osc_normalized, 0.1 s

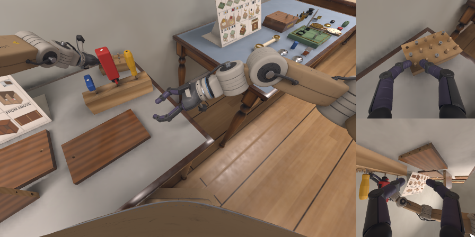R 387 69 125, 1 85 -52, -100 1 0, 46, tips 0 -31 145, 0 31 146. L 715 392 67, 77 -2 -64, -3 -100 0, 16, tips 0 16 146, 0 -16 147. Base. Head 1 55. Camera 104 2 481, 56 0 -83, 1 -100 0

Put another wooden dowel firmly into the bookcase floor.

[0.000, 0.000, 0.000, 0.000, 0.000, 0.000, 0.28, 0.000, 0.000, 0.000, 0.000, 0.000, 0.000, -0.001, 0.002, -0.007, 0.000, 0.000, 0.000, 0.75, 0.000, 0.000, 0.000, 0.000, 0.000, 0.000, 0.000, 0.000, 0.000, 0.000, 0.000]
